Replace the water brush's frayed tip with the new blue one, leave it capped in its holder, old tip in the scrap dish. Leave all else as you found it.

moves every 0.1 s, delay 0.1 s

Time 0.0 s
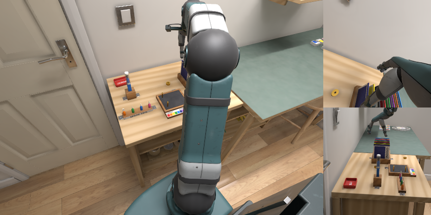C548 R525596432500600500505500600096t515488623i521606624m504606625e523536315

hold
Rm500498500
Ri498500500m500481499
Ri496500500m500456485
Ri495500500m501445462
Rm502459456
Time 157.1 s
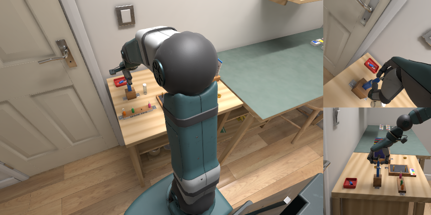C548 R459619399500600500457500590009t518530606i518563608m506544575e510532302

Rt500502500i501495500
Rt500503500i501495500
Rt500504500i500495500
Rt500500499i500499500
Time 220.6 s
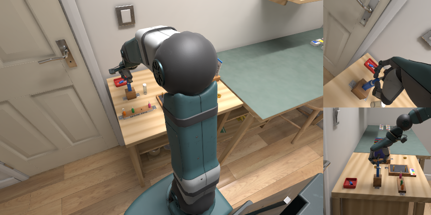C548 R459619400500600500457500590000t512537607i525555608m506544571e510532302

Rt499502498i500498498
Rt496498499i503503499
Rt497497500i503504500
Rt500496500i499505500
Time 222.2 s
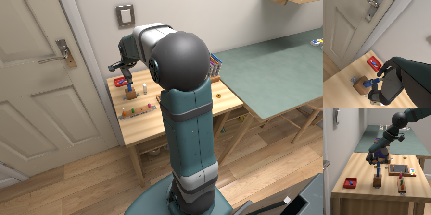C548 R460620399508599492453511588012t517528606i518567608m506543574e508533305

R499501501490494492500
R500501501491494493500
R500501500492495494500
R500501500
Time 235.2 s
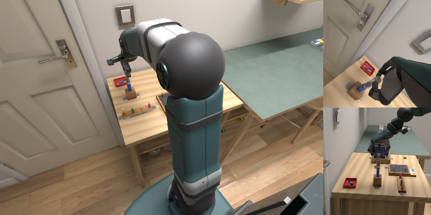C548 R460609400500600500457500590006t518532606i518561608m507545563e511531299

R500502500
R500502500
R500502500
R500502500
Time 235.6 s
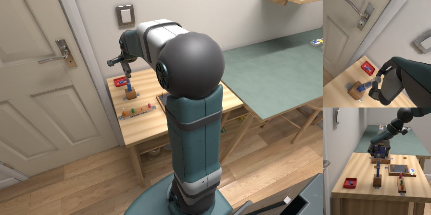C548 R460610400500600500457500590006t518532606i518561608m507545563e511531299

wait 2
Rt501503499i501498499m500500501
Rt500498500i500504500m500500502
Rt499497500i501505500m500500503
Rt495498500i504503500m500500503
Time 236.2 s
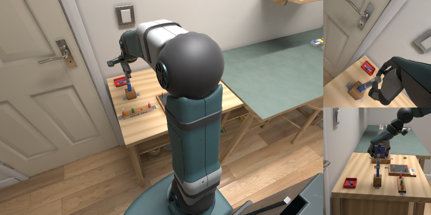C548 R460611400500600500457500590008t518531606i518563608m507545564e511531299

Rt491500500i508499500
Rt489502500i510496500m500500502
Rt492503500i507496500
Rt498505499i502494499m500500502
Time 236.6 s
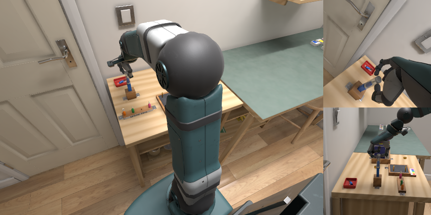C548 R460611400500600500457500590008t508530606i528562608m507545567e511531299

Rt504508499i497492498
Rt506509498i495491497
Rt506506499
hold
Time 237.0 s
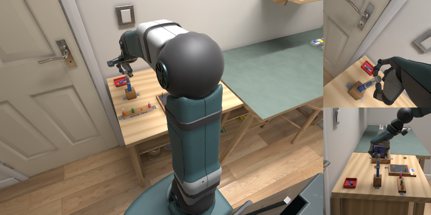C548 R460611400500600500457500590001t508535606i528557608m507545569e511531299

Rt506505498i495495497m500500501
Rt507504497i494495496
Ri494495496
Rt508505497i495494496
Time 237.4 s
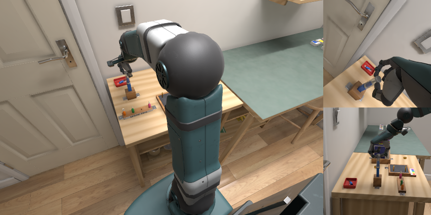C548 R460611400500600500457500590003t512534607i525560609m507545570e511531299

Ri496493496
Rt506506496i497492496
hold
Rt501499499i498500499
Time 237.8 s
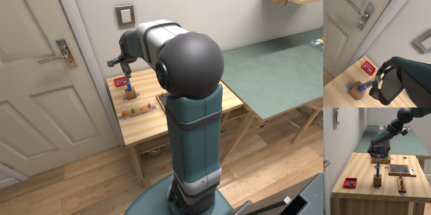C548 R460611400500600500457500590005t519533607i519561609m507545570e511531299

Rt501497500i499503500
Ri499504500
Rt497498500i502503500
Rt492500500i507500499
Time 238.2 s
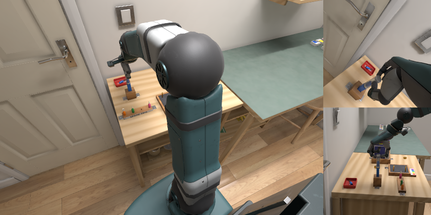C548 R460611400500600500457500590009t520530606i517564609m507545570e511531299

Rt488501500i511497499
Rt489502500i510496500
Rt495504500i505495500
Rt501507499i499493499
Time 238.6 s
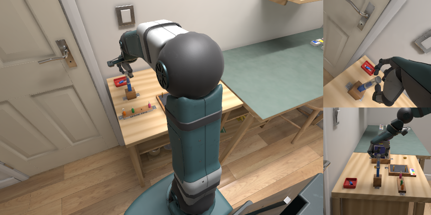C548 R460611400500600500457500590007t507531606i529562608m507545570e511531299

Rt505509498i495491497
Rt506507498i495493497
hold
Rt506505498i495494497
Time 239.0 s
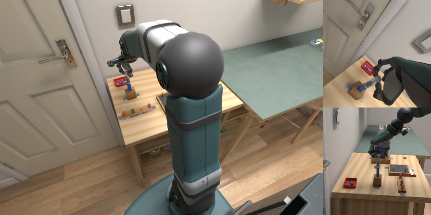C548 R460611400500600500457500590001t508535606i528558608m507545570e511531299

Rt506505498i495494497
Rt507505497i495494496
Rt507505497i495494496
Rt508506497
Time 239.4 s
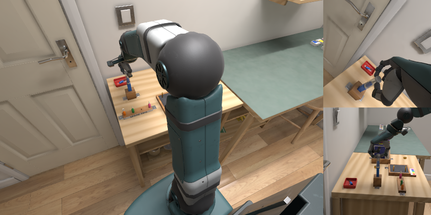C548 R460611400500600501457500590003t512534607i524560609m507545570e511531299

Ri497493496
Rt505506496i498492496
Rt502499499i498499499
Rt502498499i499502499
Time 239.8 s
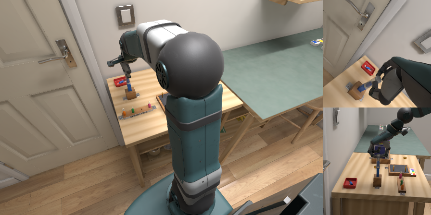C548 R460611400500600500457500590006t519532607i518561609m507545570e511531299

Rt501497499i500504499
Rt499498500
Rt493499500i505502500
Rt489501500i510499500
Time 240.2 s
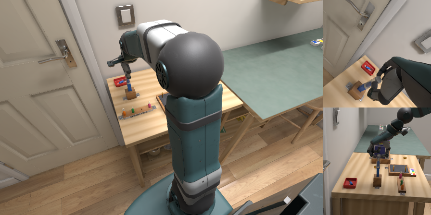C548 R460611400500600500457500590010t519529606i518565608m507545570e511531299

Rt487502500i511496500
Rt492503500i507495499
Rt499505500i501493499
Rt504508499i496492498
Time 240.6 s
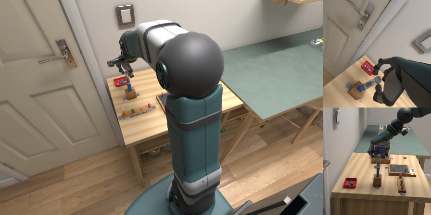C548 R460611400500600500457500590007t507531606i529562608m507545570e511531299

Rt506509498i495491497
Rt506506499i496494498
Rt506505498i496495497
Rt507505498i495495497
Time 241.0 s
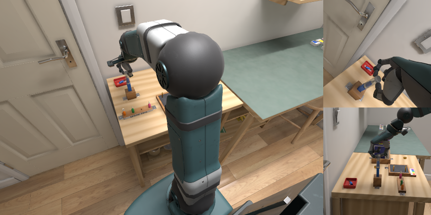C548 R460611400500600500457500590001t509535607i528557608m507545570e511531299

Rt507505497i495495496
Rt507505497i494495497
Rt507506496i495494496
Rt507506496i496493496
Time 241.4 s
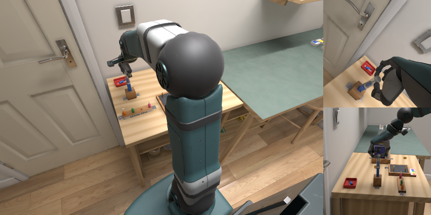C548 R460611400500600500457500590004t513534607i524560609m507545570e511531299

hold
Rt505506497
Rt502499499i499501499
Rt501497499i498504499
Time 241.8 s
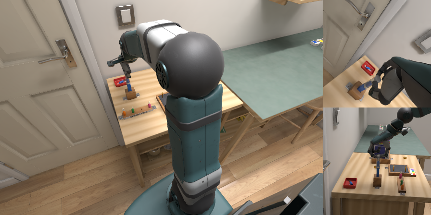C548 R460611400500600500457500590005t519532607i519561609m507545570e511531299

hold
Rt496498500i503502500
Rt491500500i508500500
Rt487502500i511497500
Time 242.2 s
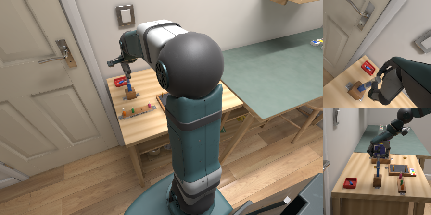C548 R460611400500600500457500590010t518529606i519565608m507545570e511531299

Rt490503500i509495500
Rt496504500i504494499
Rt502507499i498492498
Rt505509498i494491497
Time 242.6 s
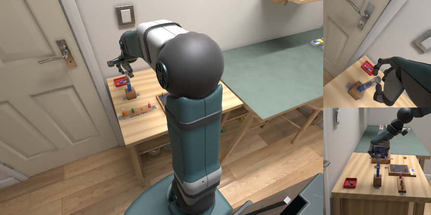C548 R460611400500600500457500590004t507533606i529559608m507545570e511531299

Rt506506499
hold
Rt507505498i496495497
Rt507505497
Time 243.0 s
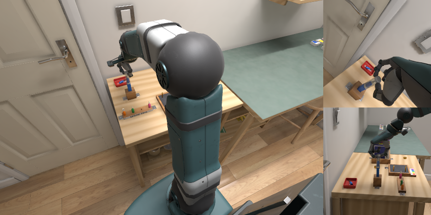C548 R460611400500600500457500590002t509535607i527558608m507545570e511531299

Rt507505497i495495497
Rt507506496i495494496
Rt507506496i495494496
hold
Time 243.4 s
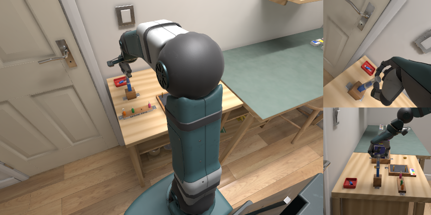C548 R460611400500600501457500590004t514533607i522561609m507545570e511531299

Rt505506497
Rt502499500i499500500
Rt502498500i499503500
Rt501497500i499504500
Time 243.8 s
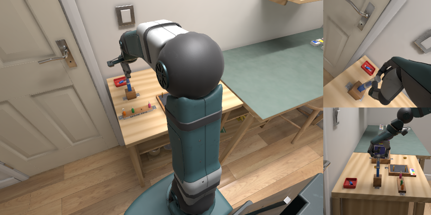C548 R460611400500600500457500590006t519532607i518562609m507545570e511531299

Rt498498499i501503499
Rt493499500i506501500
Rt488501500i510498500
Rt488502500i510496500
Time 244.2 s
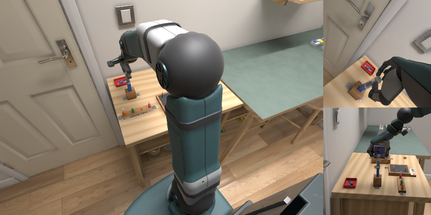C548 R460611400500600500457500590010t515530606i522565608m507545570e511531299

Rt493503500i506495500
Rt500506499i500493498
Rt505509498i496491497
Rt506509498i495492497
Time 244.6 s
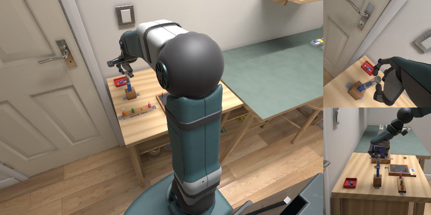C548 R460611400500600500457500590002t507534606i529558608m507545570e511531299

Rt506505499
Ri495494497
Rt507504498i495494497
Rt507505497i495495496
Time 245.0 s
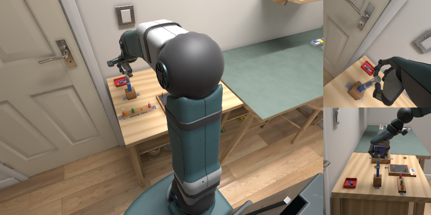C548 R460611400500600500457500590002t510534607i527559609m507545570e511531299

Rt507505496i495494496
Rt507506496i495494496
Rt506506496i496493496
Rt505506497
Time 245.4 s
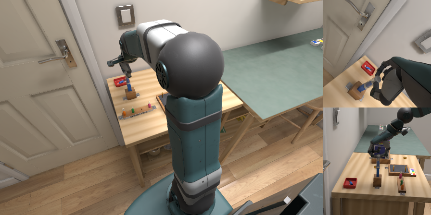C548 R460611400500600500457500590005t517533607i520561609m507545570e511531299

hold
Rt501498500i499501500
Rt501497500i499504500
Rt500497500
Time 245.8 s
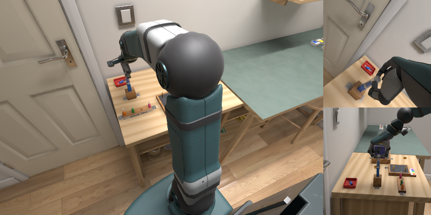C548 R460611400500600500457500590007t520531607i518562609m507545570e511531299

Rt495499500i504502500
Rt490501500i509499500
Rt487502500i511497500
Rt491503499i508496499
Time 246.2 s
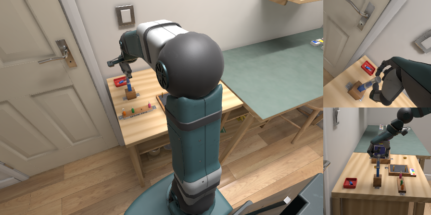C548 R460611400500600500457500590009t513530607i524564609m507545570e511531299

Rt497505499i502494498
Rt503508499i497492498
Rt506509498i495491497
Rt506506499i496494498
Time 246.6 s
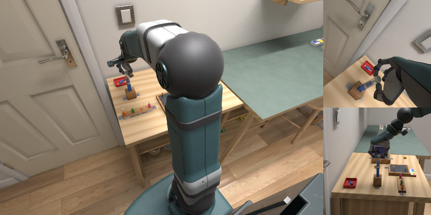C548 R460611400500600500457500590001t508535606i528558607m507545570e511531299

Rt506505498
Rt506504498i495494497
Rt507505497i495495497
Rt507505497i494495497
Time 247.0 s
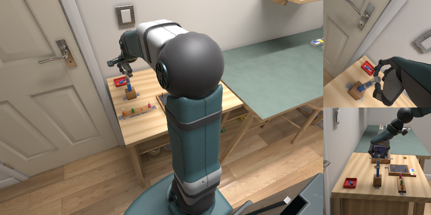C548 R460611400500600501457500590002t510534607i526559609m507545570e511531299

Rt508505496
Rt507506496i496493496
Rt506506496i497492496
hold
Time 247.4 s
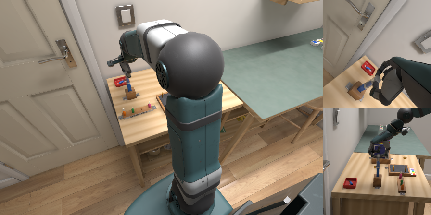C548 R460611400500600501457500590005t518533607i520561609m507545570e511531299

Rt502499500i499500500
Rt501497500i500503500
Ri499504500
Rt497498499i503503499
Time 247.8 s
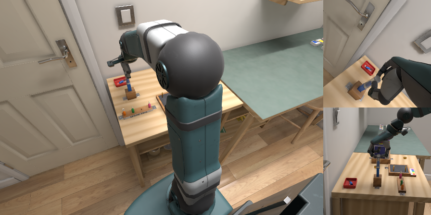C548 R460611400500600500457500590008t520531607i518563609m507545570e511531299

Rt492500500i507501500
Rt488501500i511497500
Rt488502500i509496500
Rt494504500i504495499
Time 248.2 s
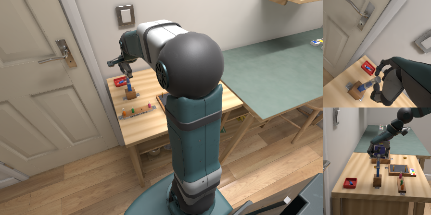C548 R460611400500600500457500590009t510530606i527563609m507545570e511531299

Rt501507499i499493498
Rt505509498i495491497
Rt507507499
hold
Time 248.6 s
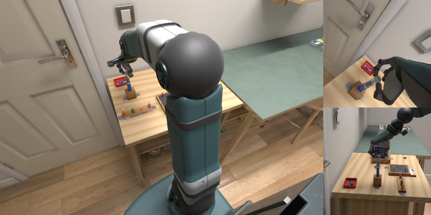C548 R460611400500600500457500590001t508535606i528558608m507545570e511531299

Rt506505498i496494497
Rt506505497i495494496
Rt507505496i495494496
Rt508505496i495494496
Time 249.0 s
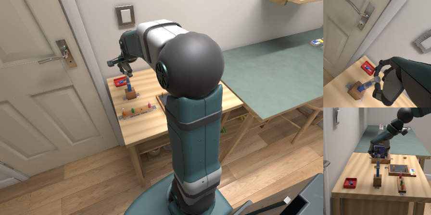C548 R460611400500600500457500590003t511534607i525559609m507545570e511531299

Rt508506496i496494496
Ri496493496
Rt505506496
Rt502499500i498499500
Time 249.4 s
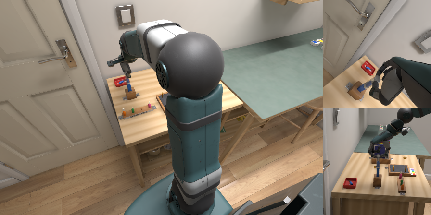C548 R460611400500600500457500590005t518533607i519561609m507545570e511531299

Rt501498500i499502500
Rt501497500i500504500
Rt499498499i501503499
Rt494499499i505501499
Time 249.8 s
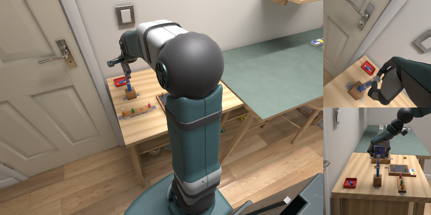C548 R460611400500600500457500590009t520530607i518564609m507545570e511531299

Rt489501500i510499500
Rt488502500i511496500
Rt492503500i507495500
Rt498505500i500494499
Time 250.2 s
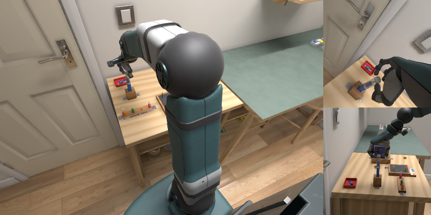C548 R460611400500600500457500590008t508531606i529562608m507545570e511531299

Rt504508499i496492498
Rt506509498i495491497
Rt506506499i496494498
Rt506505498
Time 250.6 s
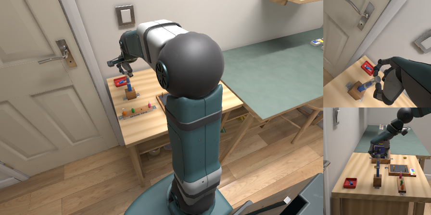C548 R460611400500600500457500590001t509535607i528557608m507545570e511531299

Rt506505497i495495496
Rt507505497i495495496
Rt507505496i495495496
Rt507506496i495494496
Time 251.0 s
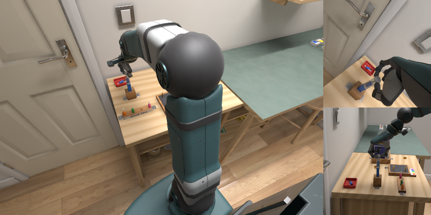C548 R460611400500600500457500590003t512534607i524560609m507545570e511531299

Rt507506496i496493496
hold
Rt504506497
Rt501498500i499501500
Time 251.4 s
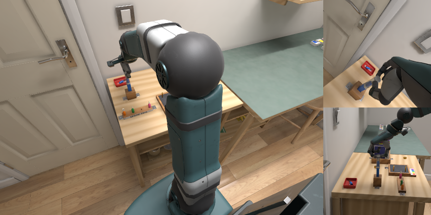C548 R460611400500600500457500590005t519533607i519561609m507545570e511531299

Rt501497500i499504500
Rt500497500
Rt496498500i503503500
Rt491500500i508500500
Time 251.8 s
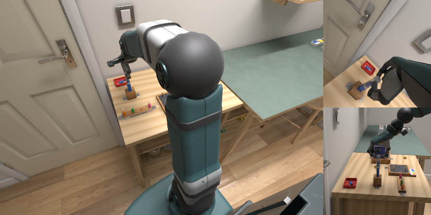C548 R460611400500600500457500590010t520529607i518565609m507545570e511531299

Rt487502500i511497500
Rt490503500i509495500
Rt496505500i504494499
Rt502507499i497492498
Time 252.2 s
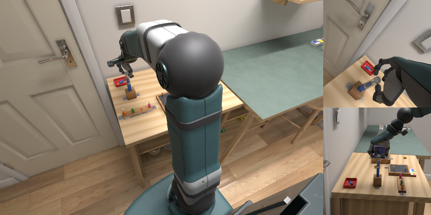C548 R460611400500600500457500590008t508531607i529563609m507545570e511531299

Rt506509498i495491497
Rt506506498i495493497
Rt506505498
Ri495495497
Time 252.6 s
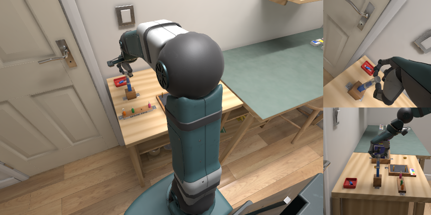C548 R460611400500600500457500590001t509535607i527558609m507545570e511531299

Rt506505497
Rt507505497i495495496
Rt508506496i496494496
Ri496494496
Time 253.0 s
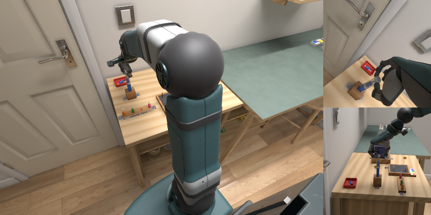C548 R460611400500600500457500590004t513533607i523560609m507545570e511531299

Rt506506496i497493496
Rt505507496
Rt502499499i499500499
Rt501498500i499503500
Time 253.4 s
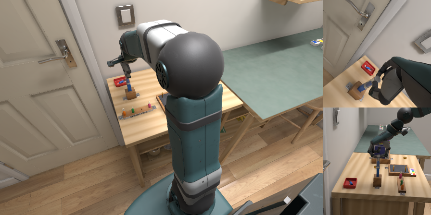C548 R460611400500600500457500590005t519532607i518561609m507545570e511531299

Rt500497500i499504500
Rt498498500i501503500
Rt493499500i506501500
Rt489501500i511498500
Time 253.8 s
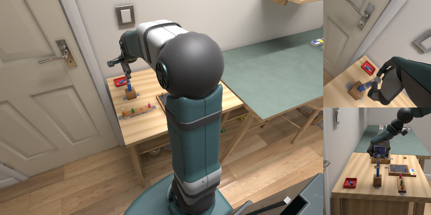C548 R460611400500600500457500590010t518530606i518565609m507545570e511531299

Rt488502500i510496500
Rt493504500i505495499
Rt500506499i500493498
Rt505509498i496491497
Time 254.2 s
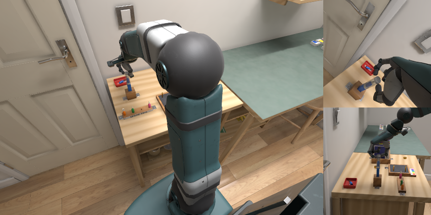C548 R460611400500600500457500590005t506532607i529561608m507545570e511531299

Rt506508498i495492497
Rt506505499
Rt506505498
Rt507505498i496494497
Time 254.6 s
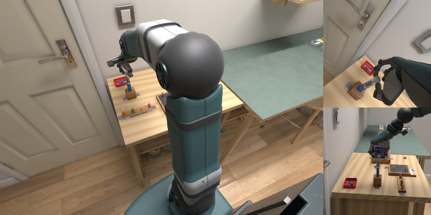C548 R460611400500600500457500590001t509535607i527558608m507545570e511531299

Rt507505497i495495497
Rt507505497i494495497
Rt508506496i495494496
Ri496493496
